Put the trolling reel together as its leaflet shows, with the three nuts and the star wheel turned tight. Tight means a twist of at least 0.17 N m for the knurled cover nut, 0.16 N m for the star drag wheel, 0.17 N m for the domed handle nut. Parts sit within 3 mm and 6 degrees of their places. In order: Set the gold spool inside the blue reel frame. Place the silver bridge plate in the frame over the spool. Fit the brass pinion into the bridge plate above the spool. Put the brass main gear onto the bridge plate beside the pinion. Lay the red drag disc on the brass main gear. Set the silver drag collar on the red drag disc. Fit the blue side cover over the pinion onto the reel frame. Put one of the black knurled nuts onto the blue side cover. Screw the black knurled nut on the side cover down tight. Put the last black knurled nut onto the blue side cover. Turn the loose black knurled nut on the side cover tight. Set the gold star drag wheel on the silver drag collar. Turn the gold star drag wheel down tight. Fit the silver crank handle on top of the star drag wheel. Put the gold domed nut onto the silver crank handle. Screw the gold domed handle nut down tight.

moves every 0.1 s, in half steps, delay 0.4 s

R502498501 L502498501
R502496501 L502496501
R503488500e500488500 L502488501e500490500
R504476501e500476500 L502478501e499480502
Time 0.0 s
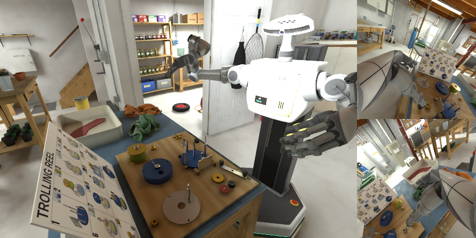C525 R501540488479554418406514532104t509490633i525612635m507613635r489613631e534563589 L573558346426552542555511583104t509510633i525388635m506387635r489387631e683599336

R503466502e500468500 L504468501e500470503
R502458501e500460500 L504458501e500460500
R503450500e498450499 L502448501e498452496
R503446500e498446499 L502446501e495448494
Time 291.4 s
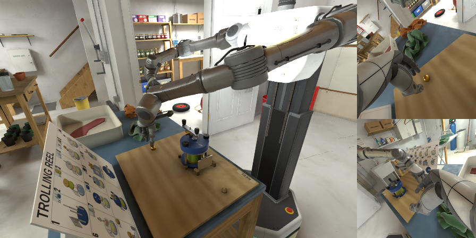C525 R478570477569557455445500417021t514525634i517577635m507547580r489544571e517514578 L466605418501600500545499411035t514475634i526423635m507423635r489457571e551519372

L511538514t500499500i500501500m500501500
L509534509t501495500i500505500m500505500
L507526504t501492500i500508500m500508500
L504514500t502490500i500510500m500510500
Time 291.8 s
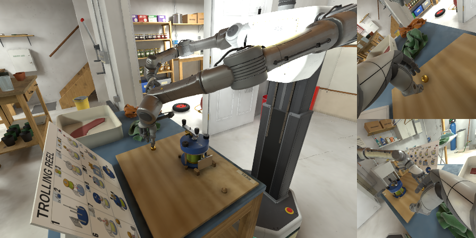C525 R478569477569557455445500417021t514525634i517577635m507547580r489544571e517514578 L466608420501600500545500411035t514475634i526423635m507423635r489457571e551519373

Lt500497500i500501500m500501500r500500499
Lt500493498i499503499m500503499r500500497
L504500500t501490497i499503499m499504498
Lt501490497r500500497
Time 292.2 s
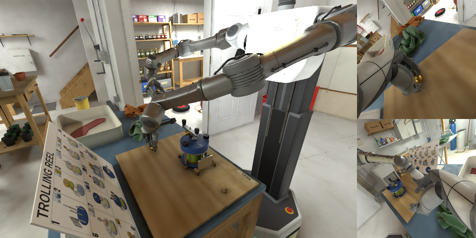C525 R478570477569557455445500417021t514525634i517577635m507547580r489544571e517514578 L467615422500600500545500411027t515471634i526428635m507428635r489457571e551525376

L504498500t500491498i500505499r500500497
Lt500491498r500500497
Lt500491498r500500497
L504496500t500491498m500505499r500500497
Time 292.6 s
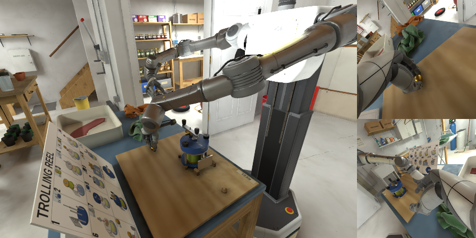C525 R478570477569557455445500417021t514525634i517577635m507547580r489544571e517515578 L467616422500600500545500411019t516466633i525431635m507431635r489457569e551526377

L504484500t500491498i499505499r500499497
L504466500t500491497m500505498r500499497
L505442498t500490498i499506499e494456481
L504420500t500490497i499506498r500499498e494440475
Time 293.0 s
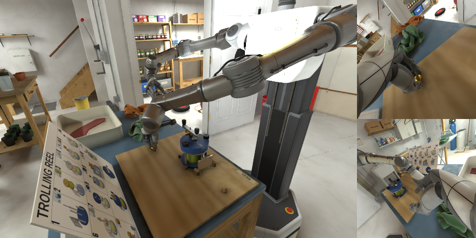C525 R478570477569557455445500417021t514525634i517577635m507547580r489544571e517514578 L467616422500600500545500411017t516466634i526432635m506432635r489457566e552526377

L504406500t500490497e498436472
L508404497t500490497r500498499e500434473
L517416493501504498500t500490497e504448473
L529434490501510498500t500490498e510462471
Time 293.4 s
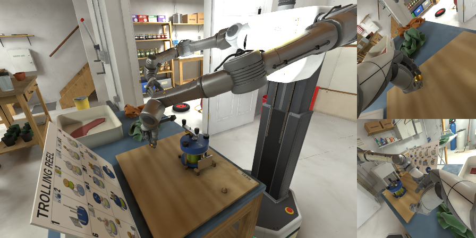C525 R478569477569557455445500417021t514525634i517577635m507547580r489544571e517514578 L467607422500600500545500411017t516466634i526432636m506433635r489456562e551516371

L543450485500522500500t500490498e517480466
L554458480500530500500t500490498e520486463
L564462478501534498500t500490497
L568464475501536498500t500489497
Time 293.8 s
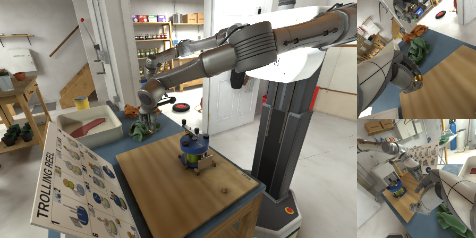C525 R478570477569557455445500417021t514525634i517577635m507547580r489544571e517515578 L469590421500600500544500410017t516466634i526433635m506433635r489454560e552505365

L570464476501536498500t499489497
L570464474501536498500t499490497
L572464475501536498500t499490497e525486468
L570466476499534497500t499490497e519482474
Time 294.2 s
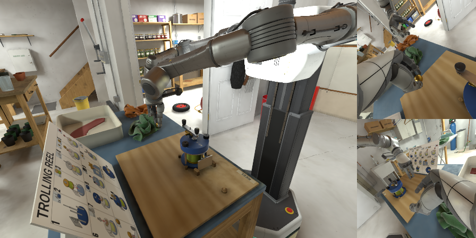C525 R478570477569557455445500417021t514525634i517577635m507547580r489544571e517514578 L480581418499600500525500403017t516466634i526433635m506433635r489453560e557499356

L562470479499534497500t499490497m501504499e516492481
L553476482501532498500t499490497e511496486
L544486483502530496500t499489497
L536496486499526497500t499490497
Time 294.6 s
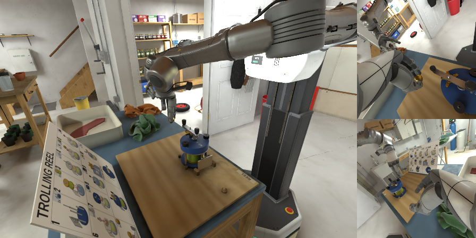C525 R478570477569557455445500417021t514525634i517577635m507547580r489544571e517515578 L494573412499600500499500400017t516466634i526433635m506433635r489453560e563496346

L534518490499516497500t499490497
L534534490t499490497
L524538492t499490497
L512530495t499490497
